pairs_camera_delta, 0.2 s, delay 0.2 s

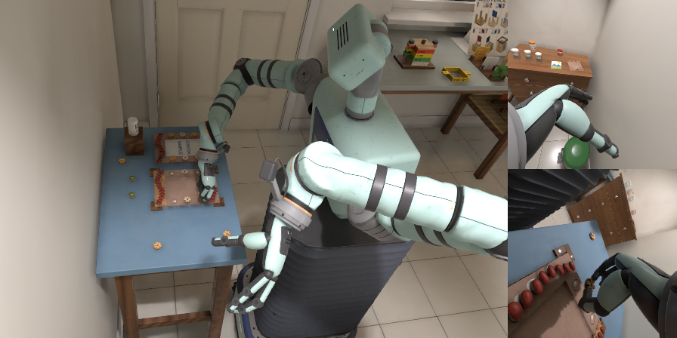R -167 82 1293, -46 70 55, 31 70 -64, 9, tips 15 23 90, 15 54 91, 6 37 56. L -41 153 612, -89 39 22, -28 -87 41, 81, tips 13 10 103, 18 -89 104, 3 -89 105. Base. Camera 1023, 13 -70 -71

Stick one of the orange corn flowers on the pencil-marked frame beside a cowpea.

R: position x=+0 y=+2 z=+3 rotation rx=+0.2 ry=-0.2 rz=-0.2 grip=-3 thumb thumb_x=+0 thumb_y=+1 thumb_z=-1 index index_x=+0 index_y=-3 index_z=-1 middle middle_x=+0 middle_y=+0 middle_z=+1 | L: position x=+0 y=+0 z=+0 | base forward=+0 left=+0 turn_left=+0.0
